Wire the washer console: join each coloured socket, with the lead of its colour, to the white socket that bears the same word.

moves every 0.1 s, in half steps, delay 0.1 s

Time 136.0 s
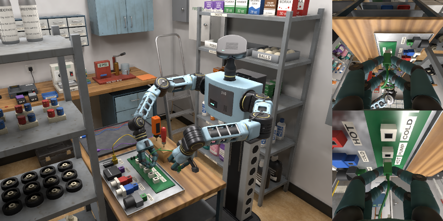C524 R479701528534582453583498556010t518488630i519514630m481504630r481496630e492629619 L511669483474584548414503448010t518512629i519486630m481495630r481504630e595627489

hold
R504508504
R504516504
R506522502
R506520500
R506518498
R504514498
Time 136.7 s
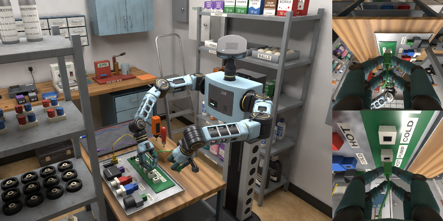C524 R480705528534582453583498556010t518488630i519514630m481504630r481496630e492631618 L511669483474584548414503448010t518512629i519486630m481495630r481504630e595627489

R504514500
R502512502
R502512504
hold
Ri500457462
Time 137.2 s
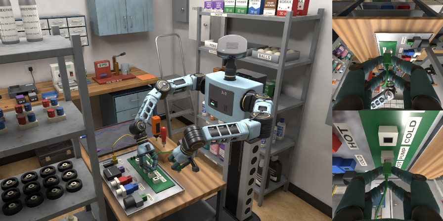C524 R480707527533582453583498556009t518486631i519512628m481504630r481496630e493633617 L511669483474584548414502448010t518512629i519486630m481495630r481504630e595627489

hold
hold
R502504504
R502498504
R502490506
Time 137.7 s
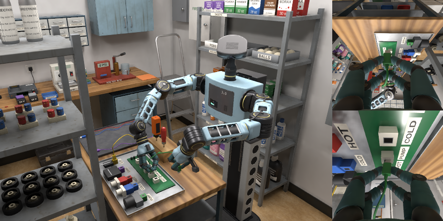C524 R480707527533582453583498556009t518486631i519512628m481504630r481496630e493633617 L511669483474584548414502448010t518512629i519486630m481495630r481504630e595627489

R500480508
R498472510t501532481i500458463
R498472512
R498478510
R500488508
